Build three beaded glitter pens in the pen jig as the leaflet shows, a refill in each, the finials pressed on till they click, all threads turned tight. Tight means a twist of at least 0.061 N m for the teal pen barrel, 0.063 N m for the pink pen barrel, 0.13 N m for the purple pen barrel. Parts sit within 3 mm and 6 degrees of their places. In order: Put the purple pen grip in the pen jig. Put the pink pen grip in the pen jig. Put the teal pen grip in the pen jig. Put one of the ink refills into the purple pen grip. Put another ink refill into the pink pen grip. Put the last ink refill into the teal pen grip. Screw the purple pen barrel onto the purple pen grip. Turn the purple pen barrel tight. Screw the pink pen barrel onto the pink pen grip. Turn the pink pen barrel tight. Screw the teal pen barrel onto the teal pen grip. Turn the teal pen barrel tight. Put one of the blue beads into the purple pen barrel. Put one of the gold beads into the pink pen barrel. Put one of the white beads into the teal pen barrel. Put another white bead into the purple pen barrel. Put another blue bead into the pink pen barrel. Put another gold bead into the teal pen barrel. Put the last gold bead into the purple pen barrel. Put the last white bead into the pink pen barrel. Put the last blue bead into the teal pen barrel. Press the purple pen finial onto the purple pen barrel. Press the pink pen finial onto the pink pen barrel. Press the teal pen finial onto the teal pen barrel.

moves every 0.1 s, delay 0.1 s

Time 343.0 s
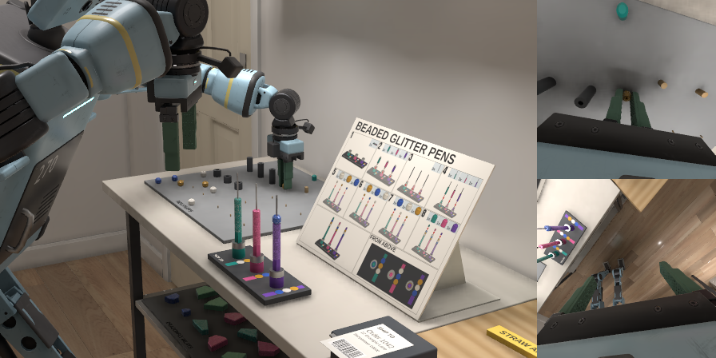C517 R466582546501600500488501401110e415556494 L511660749500600500547500412015e437586761

L494478479
L489477463
L486478452
L485479450e504493498
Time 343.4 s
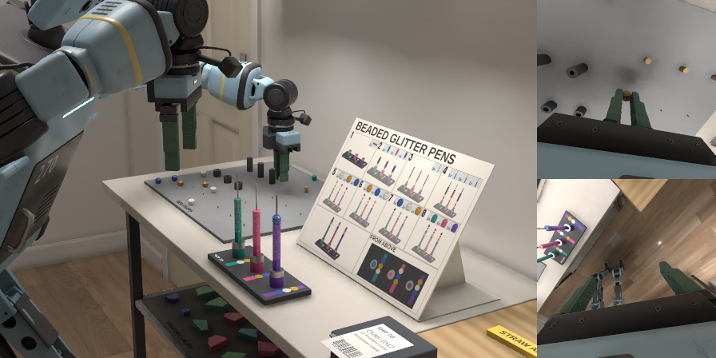C517 R466582546501600500488501401110e415556494 L507651735501600500547500412015e435583762

L486479451500500501500e507492496
L486479450e510493494
L485480450
L485479450
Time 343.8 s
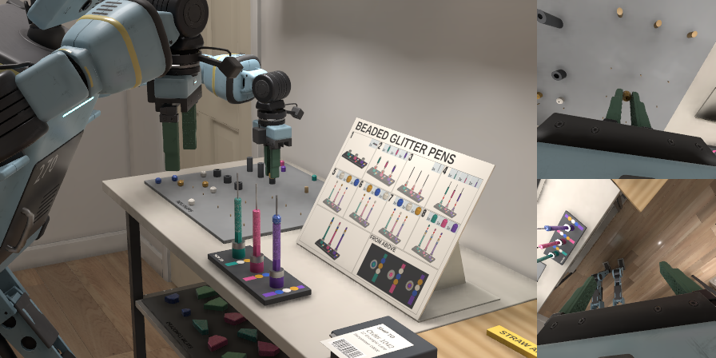C517 R466582546501600500488501401110e415556494 L500642714500600500547500412015e439580760

L485479450
L485479450
L486479450e522491482
L486479450e525489477
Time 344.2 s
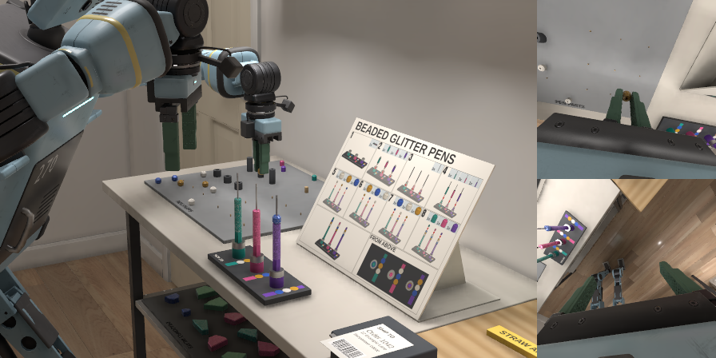C517 R466582546501600500488501401110e415556494 L494632693500600500547500412015e448578754

L487479450e525490476
L489479449e527491471
L491478448e528490466
L494478449e527488462
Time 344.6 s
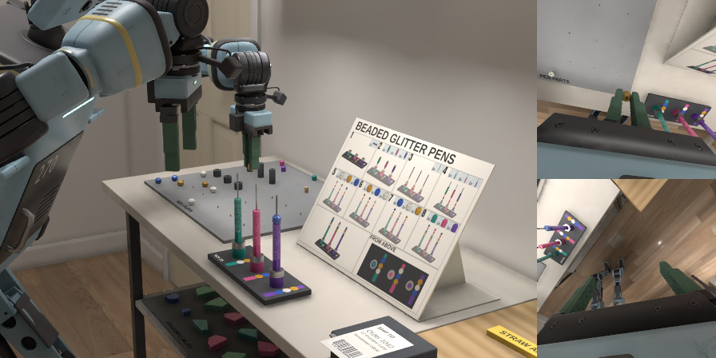C517 R466582546501600500488501401110e415556494 L490623671500600500547500412015e459574741

L497479449e525488460
L499478448e523487457
L502479448e520485455
L504479448
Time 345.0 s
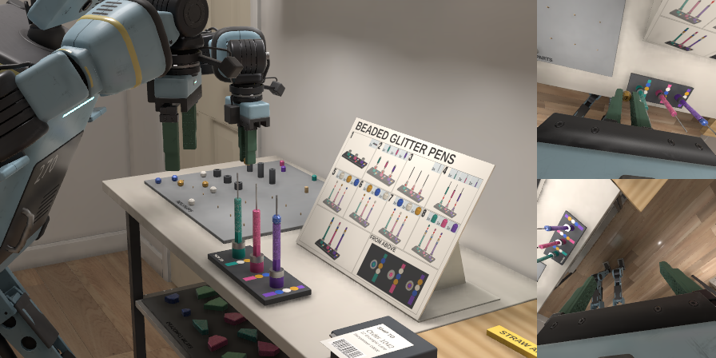C517 R466582546501600500488501401110e415556494 L489614649500600500547500412015e469568722

L506479449
L507478449
L508482450
L507489451
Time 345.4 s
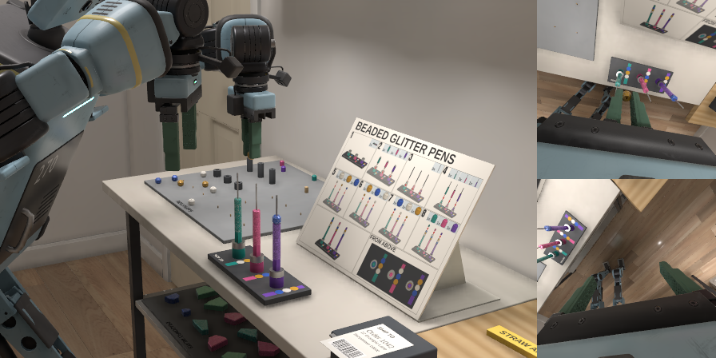C517 R466582546501600500488501401110e415556494 L492605627500600501547501412015e474563700

L506501462
L503515479e501504482
L502519493
hold
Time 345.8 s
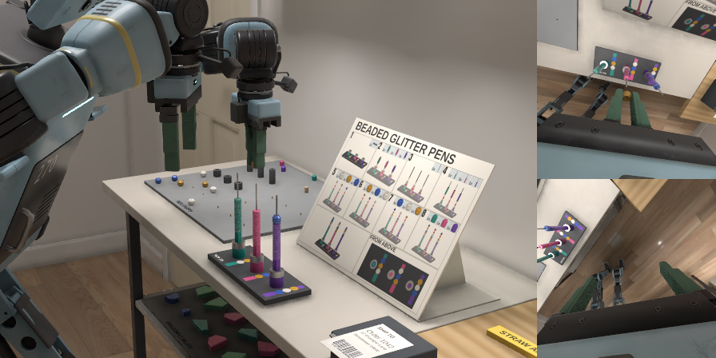C517 R466582546501600501488501401110e415555494 L494609616500600501547500412015e475563690

L500503500
hold
hold
L500506501
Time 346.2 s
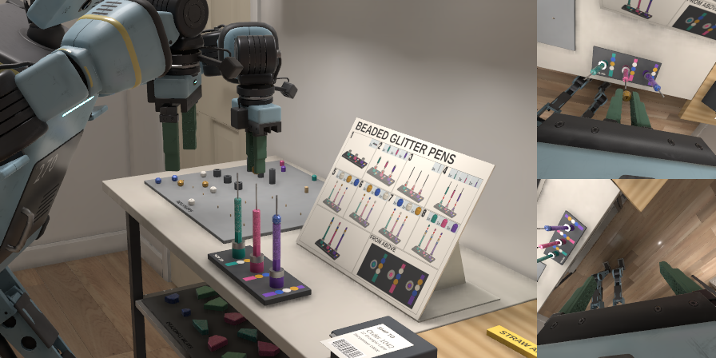C517 R466582546501600501488501401110e415556494 L494610616500600500547500412015e475564690

L500512502
L500514501
L500512500
L499514500
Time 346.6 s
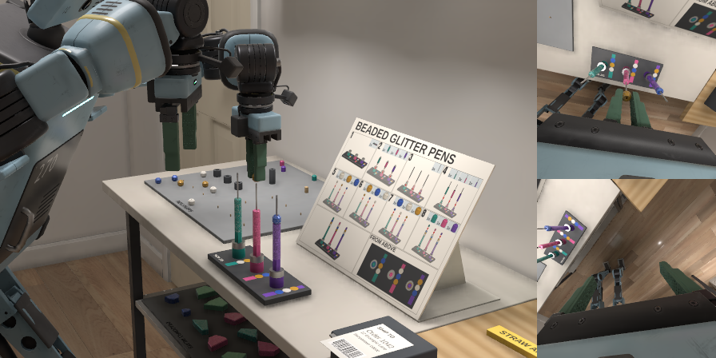C517 R466582546501600500488501401110e415555494 L494615616500600500547500412015e475567690

L500517500
L501520500
L500522500
L500521500
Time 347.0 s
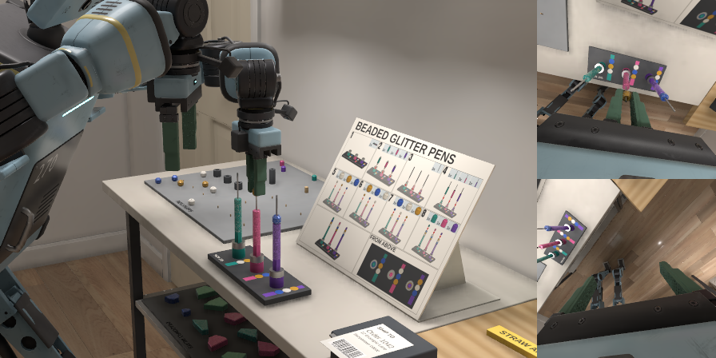C517 R466582546501600500488501401110e415555494 L494623616500600500547500412015e476571691

L500518500
L500511500
hold
hold
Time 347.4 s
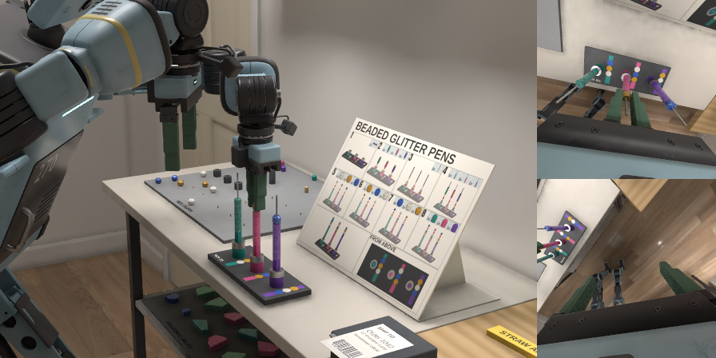C517 R466582546501600500488501401110e415555494 L494628616500600500547500412015e476574691

L500500500500500500513
hold
hold
hold
L500498500
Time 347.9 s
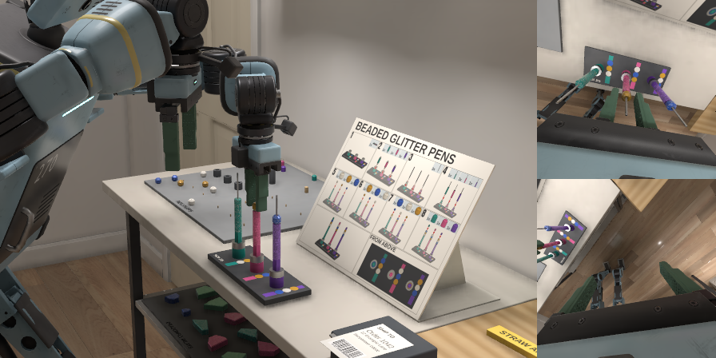C517 R466582546501600500488501401110e415555494 L494628616500600500547500412028e476574691

L500487500e500491499
L500473500e499483499
L500458500e498478498
L499450502500500500503e496472500
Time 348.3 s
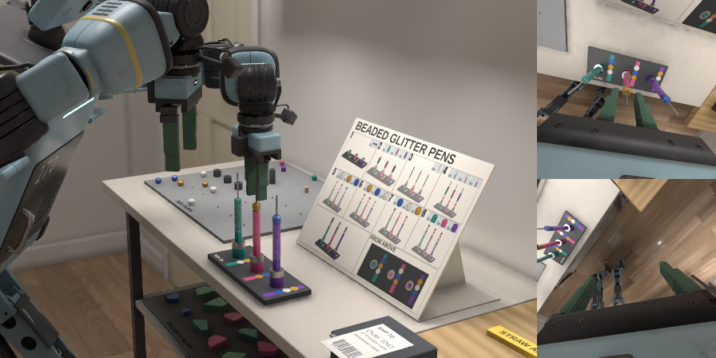C517 R466582546501600500488501401110e415556494 L494617616501600500547500412028e476568691

L495455512
L491466524
L486491537
L483512545
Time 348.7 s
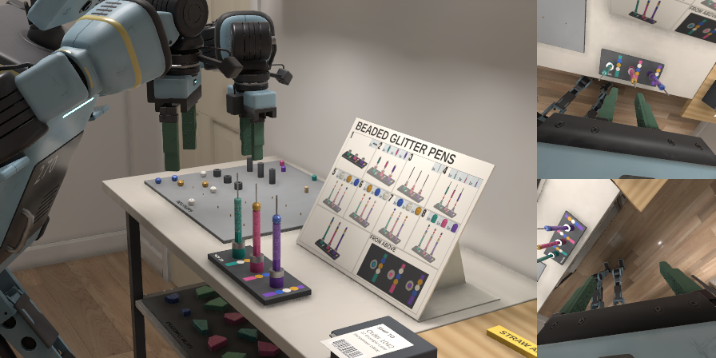C517 R466582546501600501488501401110e415556494 L490604626501600500547500412031e474561700

L481523548
L481525548
L481525548e485513551
L481524549e481512550
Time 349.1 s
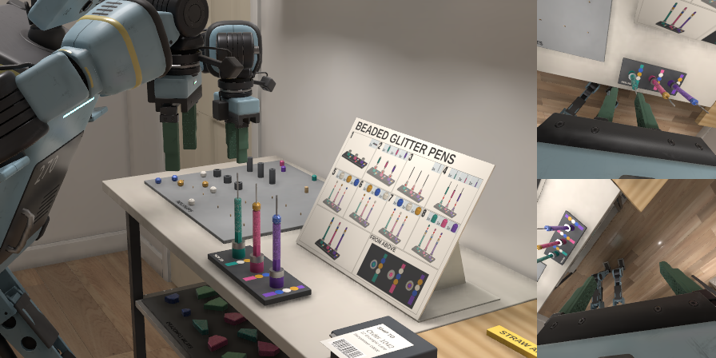C517 R466582546501600501488501401110e415556494 L482614646501600500547500412031e470568722

L481524549e477513550
L481524548
L482523548
L481524548
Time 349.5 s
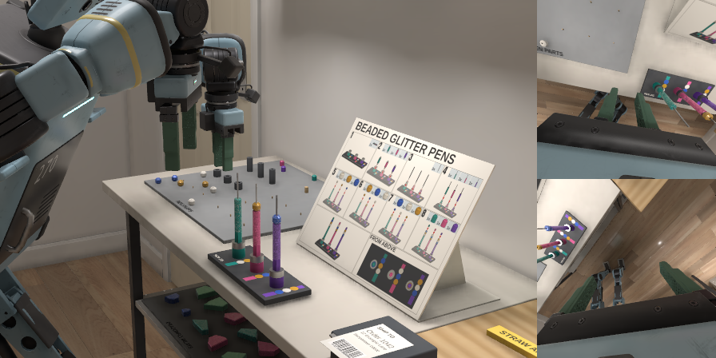C517 R466582546501600501488501401110e415556494 L474624667500600500547500412031e458574742

L481524548
L482523548
L482523548
L481524549
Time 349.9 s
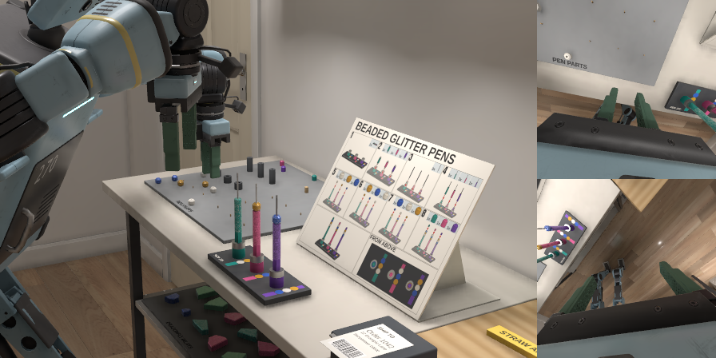C517 R466582546501600501488501401110e415556494 L466634688500600500547500412031e439579760

L481524549
L481524549
L481524548
L482523546
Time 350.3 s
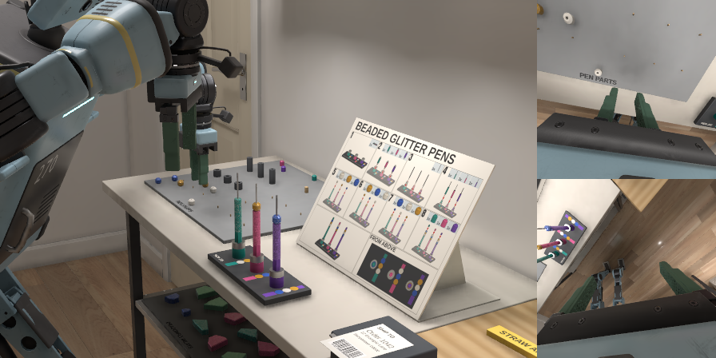C517 R466582546501600501488501401110e415556494 L457645708500600500547500412031e414580771

L486522535
L491520522
L497513510
hold
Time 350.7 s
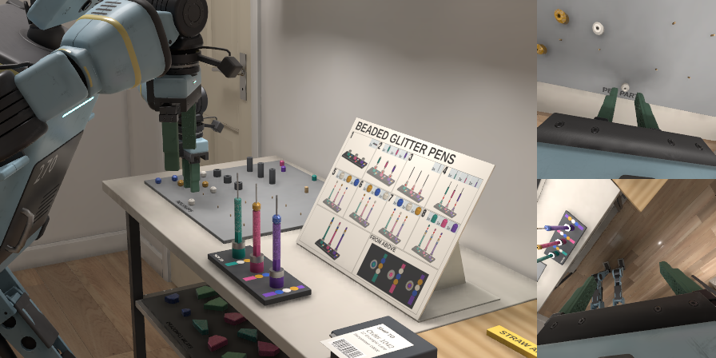C517 R466582546501600501488501401110e415556494 L453653719500600500547500412031e402579774

hold
hold
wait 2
L501500499
hold
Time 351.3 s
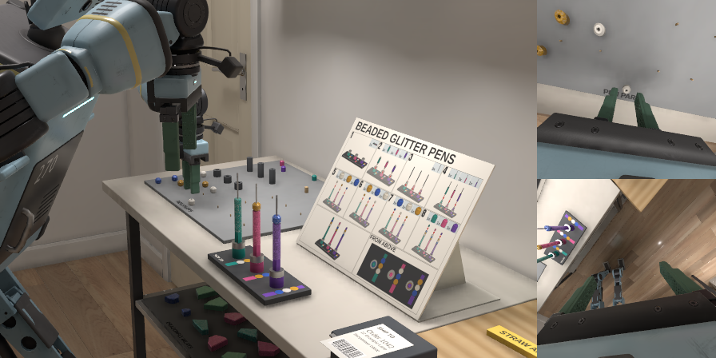C517 R466582546501600500488501401110e415556494 L453653719500600500547500412031e402579774

hold
hold
L499508500
L498517499
L498519499
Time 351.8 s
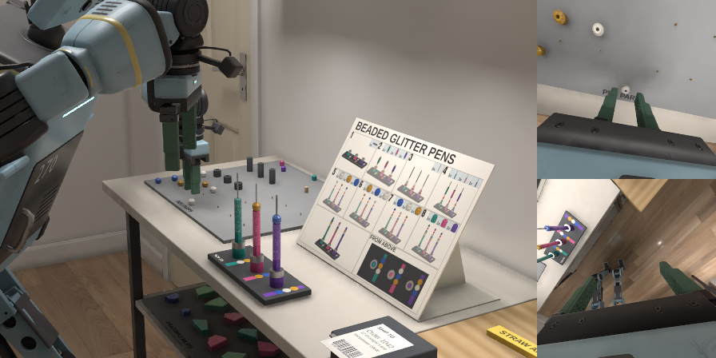C517 R466582546501600500488501401110e415556494 L453655719500600500547500412031e403579773

L499515500
L500508500
L500503500
hold
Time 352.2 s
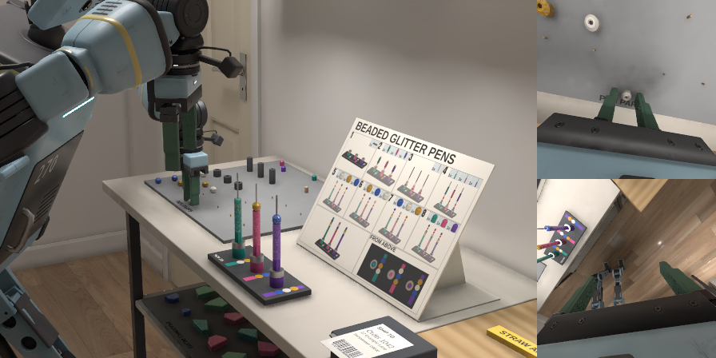C517 R466582546501600500488501401110e415556494 L452660718500600500547500412031e405580773

L500500500500500500482
hold
L500500500
hold
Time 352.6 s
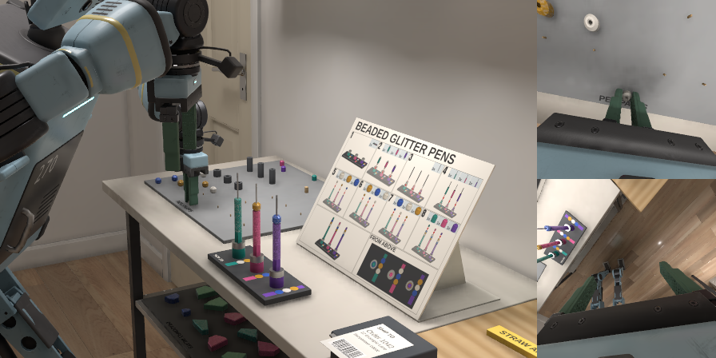C517 R466582546501600500488501401110e415556494 L452660718500600500547500412016e405580773

L501499499
L502490494
L505479487
L510473473
L514472461
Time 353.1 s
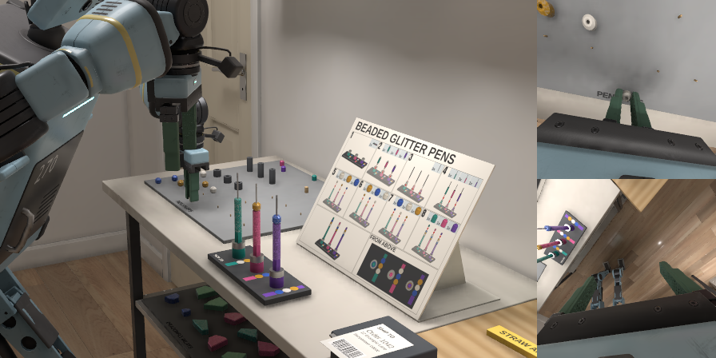C517 R466582546501600500488501401110e415556494 L454654715500600500547500412016e410581772

L517473455e553503484
L517473453e557497478
L517472453
L516472454
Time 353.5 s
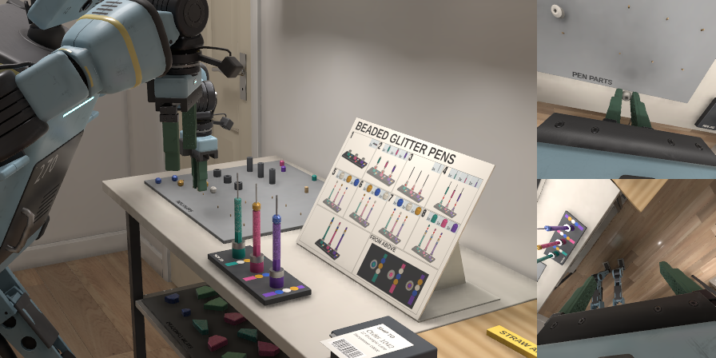C517 R466582546501600500488501401110e415556494 L461643695500600500547500412016e433580764

L517472454
L517473454
L516473454e542485461
L516472454
